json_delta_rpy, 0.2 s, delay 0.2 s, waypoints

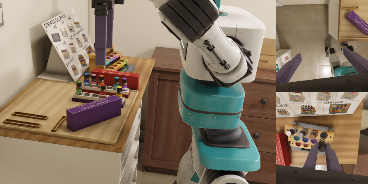R 457 -635 218, -1 1 -100, -31 -95 -1, 21. L 370 239 368, 0 0 -100, 0 -100 0, 128. Base. Camera 267 1065 631, 1 -91 -41, -100 -4 6

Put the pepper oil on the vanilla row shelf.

{"right": {"position": {"x": 8.9, "y": -8.7, "z": -37.9}, "rotation": {"roll": -0.9, "pitch": -0.3, "yaw": 0.0}, "grip": 0.07}, "left": {"position": {"x": -0.4, "y": 0.0, "z": 0.1}}}
